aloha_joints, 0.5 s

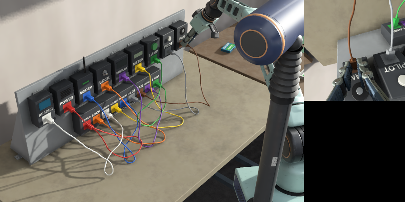R joints -7 53 5 46 17 52 -39, 800 202 218, 42 37 -83, -65 76 0, 15. Torso joints 368. Base. Camera -996 556 1209, 81 -9 -58, -11 -99 0
[-0.118, 0.925, 0.086, 0.810, 0.297, 0.915, -0.683, 0.11, 0.368, 0.000, 0.000, 0.000]

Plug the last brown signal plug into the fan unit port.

[-0.118, 0.926, 0.086, 0.809, 0.296, 0.916, -0.683, 0.22, 0.368, 0.000, 0.000, 0.000]
